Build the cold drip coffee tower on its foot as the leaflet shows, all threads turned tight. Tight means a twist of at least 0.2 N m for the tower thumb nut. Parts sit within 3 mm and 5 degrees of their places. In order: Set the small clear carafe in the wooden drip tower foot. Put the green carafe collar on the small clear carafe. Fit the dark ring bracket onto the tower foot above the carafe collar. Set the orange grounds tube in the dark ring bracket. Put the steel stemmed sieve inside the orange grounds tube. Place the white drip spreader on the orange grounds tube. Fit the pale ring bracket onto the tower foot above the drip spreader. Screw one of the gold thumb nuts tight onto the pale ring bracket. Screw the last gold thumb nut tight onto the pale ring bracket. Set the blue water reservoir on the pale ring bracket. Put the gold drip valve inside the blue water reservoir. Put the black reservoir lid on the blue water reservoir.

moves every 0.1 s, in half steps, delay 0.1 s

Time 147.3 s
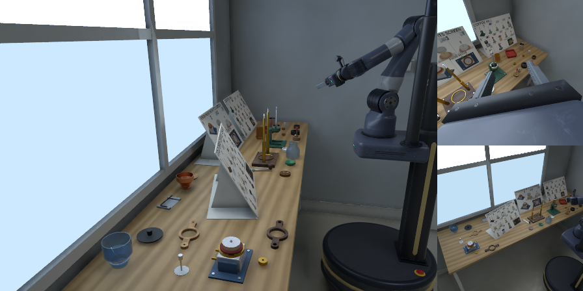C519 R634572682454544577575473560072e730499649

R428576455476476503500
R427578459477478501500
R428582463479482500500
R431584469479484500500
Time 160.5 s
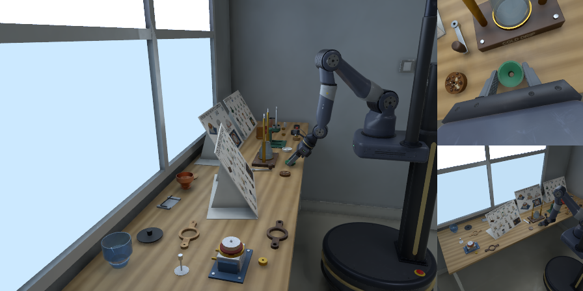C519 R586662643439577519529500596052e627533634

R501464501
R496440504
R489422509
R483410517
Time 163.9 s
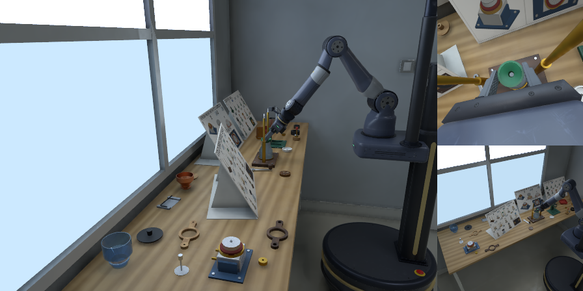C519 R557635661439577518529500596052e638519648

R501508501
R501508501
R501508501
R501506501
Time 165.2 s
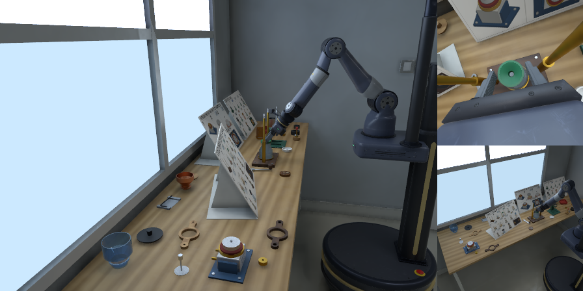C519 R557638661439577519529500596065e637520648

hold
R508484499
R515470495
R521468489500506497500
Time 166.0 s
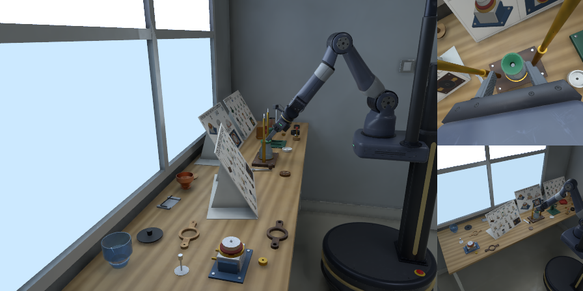C519 R563632656445580525542500591065e642515644

R554504441489554485500
R550506432488558484500
R537510425485560484500
R518514422484560485500
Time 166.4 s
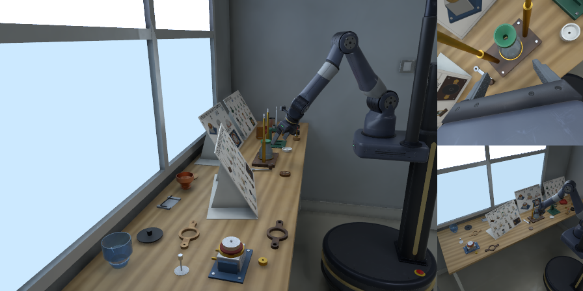C519 R575633640470588536577500563095e643515632

R504518420482560490500
R491520417481560491500
R481520416480560493500
R476522415479560497500
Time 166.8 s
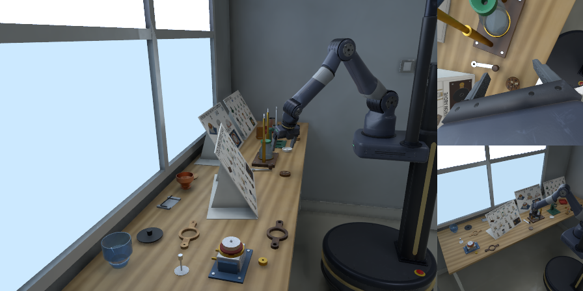C519 R574637624491594533596500528095e638521625

R475522414479560500500
R473522412477560501500
R475522411478560504500
R475520414479560506500
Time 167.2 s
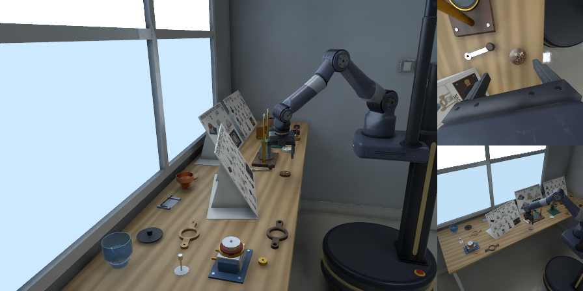C519 R568642602504599517597500478095e629535618

R472520417481558507500
R474518426484550510500
R478514440486540509500
R485508457491528508500
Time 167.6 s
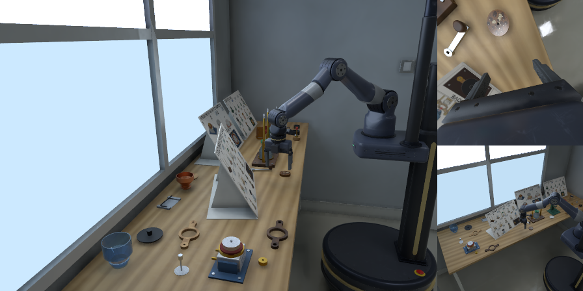C519 R562647586503600503582500443095e626542613

R490504472493520505500
R496502489
R501500499499502501500
R501498501
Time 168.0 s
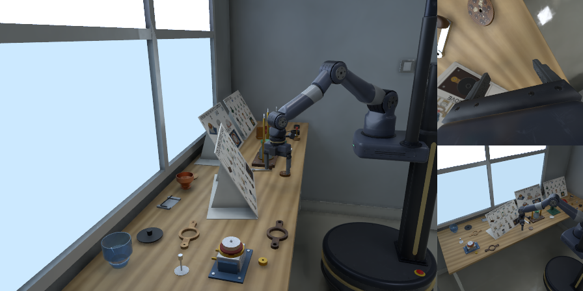C519 R561648582501600500576499436095e626544612

hold
hold
B500505500
B499515501
B497526502
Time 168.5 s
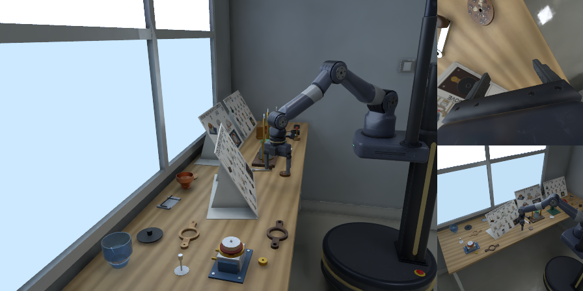C519 R560647581501600500576499436095e625544609

B496535503
B496544504
B496552505
B495558505
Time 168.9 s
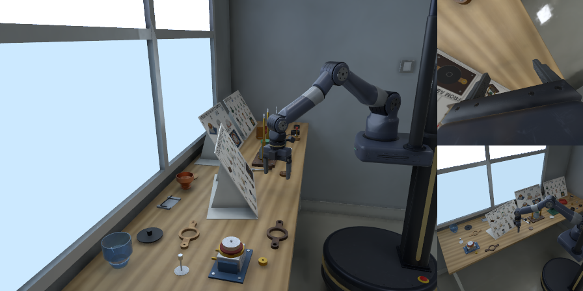C519 R557647563501600500577499436095e621544590

B494561506
B493565506
B493568506
B494567506
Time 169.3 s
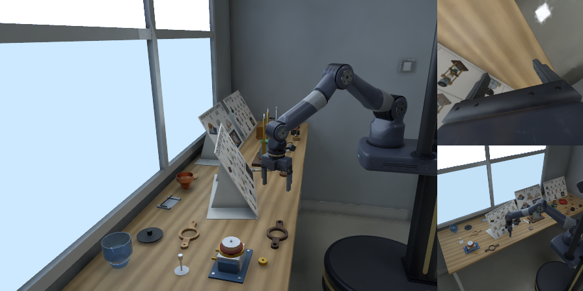C519 R551647533501600500578500438095e614544561

B494565506
B494560505
R503496503 B495556505
B496548505
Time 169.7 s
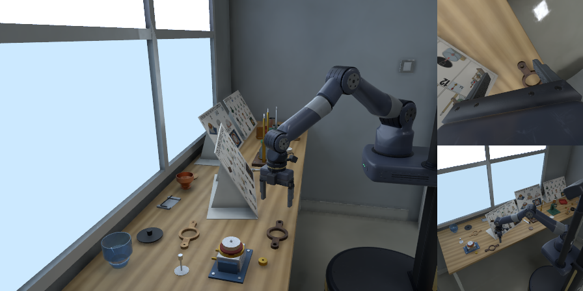C519 R545648504501600500579500439095e609544534

B496541504
B497530502
B498521502
B499511501
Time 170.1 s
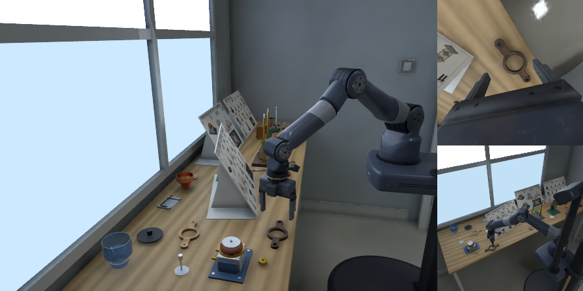C519 R543647487501600500580500440095e606544521

hold
hold
hold
hold
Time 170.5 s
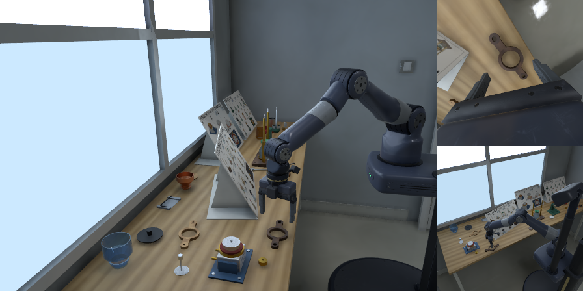C519 R542647485501600500580500440095e606544518

hold
hold
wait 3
R501512501
R503526503
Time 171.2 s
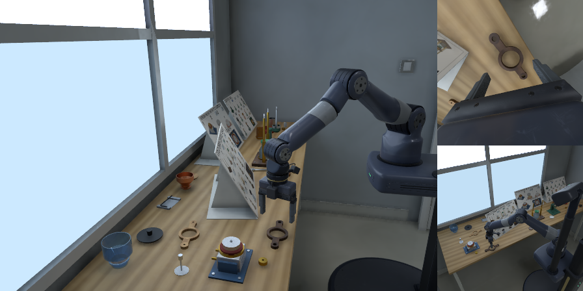C519 R542648484501600500580500440095e605545518

R504542501
R506550500
R504548498
R503540500
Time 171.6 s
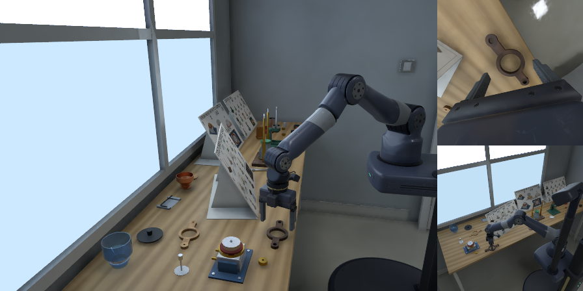C519 R543657484501600500580499440095e603550517

R501530501
R501522501
R501510501
hold
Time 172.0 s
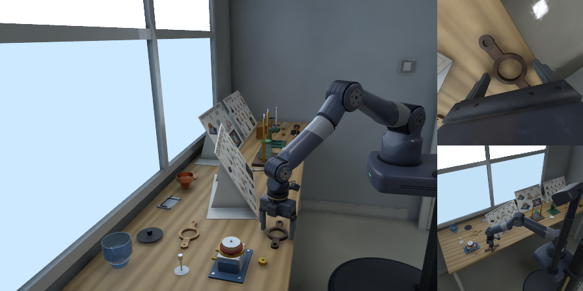C519 R543664484501600500580500440095e602554516

hold
hold
R501498501499500501460
R501498501499500501460
R501498501500500500460
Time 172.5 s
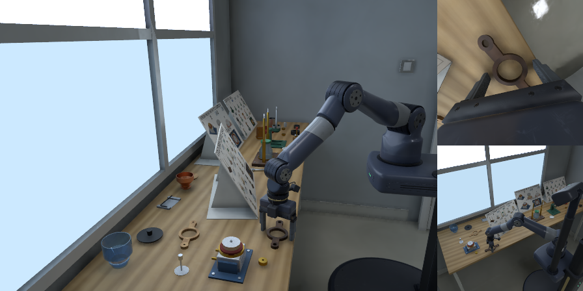C519 R543664484500600500580500440092e602554516

R501498501500500500460
R503498500500500500460
R503498500500500500490
R501498501500500500490
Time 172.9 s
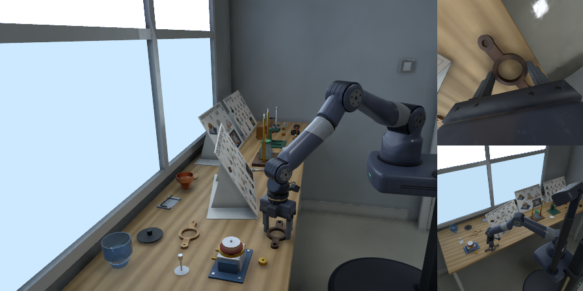C519 R543664484500600500580500440071e602554516

R501498501500500500490
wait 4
R501484501
R501468501
R501454501
